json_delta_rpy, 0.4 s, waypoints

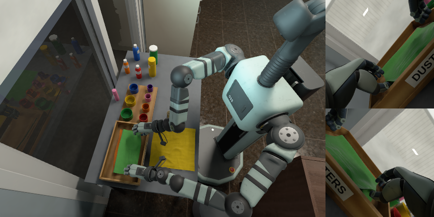R 580 -86 46, 39 -15 -91, 85 -32 42, 24, tips 13 21 104, 18 58 105, 3 57 105, -11 58 102. L 655 91 43, 36 -21 -91, -80 43 -41, 24, tips 13 -21 104, 17 -57 105, 3 -58 105, -10 -58 103. Base. Camera 577 305 971, -16 -47 -87, -96 29 1

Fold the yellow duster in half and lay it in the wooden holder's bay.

{"right": {"position": {"x": -58.2, "y": 28.0, "z": 114.8}, "rotation": {"roll": 6.5, "pitch": 14.9, "yaw": 0.7}, "grip": 0.31, "thumb": {"thumb_x": -0.1, "thumb_y": -0.7, "thumb_z": 0.4}, "index": {"index_x": -0.1, "index_y": 0.2, "index_z": 0.2}, "middle": {"middle_x": 0.1, "middle_y": -0.7, "middle_z": -0.1}, "ring": {"ring_x": 0.0, "ring_y": 0.1, "ring_z": 0.0}}, "left": {"position": {"x": -57.4, "y": 24.9, "z": 114.7}, "rotation": {"roll": 7.9, "pitch": 14.3, "yaw": 0.6}, "grip": 0.31, "thumb": {"thumb_x": 0.1, "thumb_y": 1.0, "thumb_z": 0.1}, "index": {"index_x": 0.0, "index_y": -0.3, "index_z": -0.2}, "middle": {"middle_x": 0.0, "middle_y": 0.1, "middle_z": 0.0}, "ring": {"ring_x": 0.0, "ring_y": -0.1, "ring_z": 0.0}}, "base": {"forward": 0.0, "left": -0.1, "turn_left": 0.0}}
